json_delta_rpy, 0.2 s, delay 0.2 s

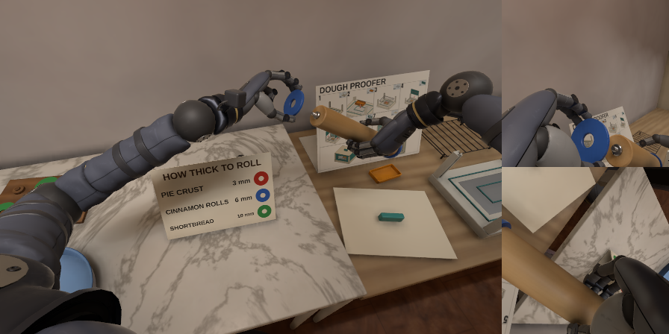R 657 -98 228, 56 66 -49, -69 6 -72, 41, tips 16 18 124, 21 74 125, 4 74 125, -12 74 121, -27 72 109. L 577 79 343, 40 -76 -51, -87 -13 -48, 56, tips 15 -11 125, 24 -81 126, 6 -83 125, -10 -42 59, -21 -41 53. Base. Camera 125 23 659, 61 20 -77, 31 -95 0

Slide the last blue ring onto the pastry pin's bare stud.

{"right": {"grip": 0.28}, "left": {"position": {"x": 0.0, "y": -0.4, "z": -0.1}, "grip": 0.42, "thumb": {"thumb_x": 0.8, "thumb_y": 1.1, "thumb_z": -0.5}}}
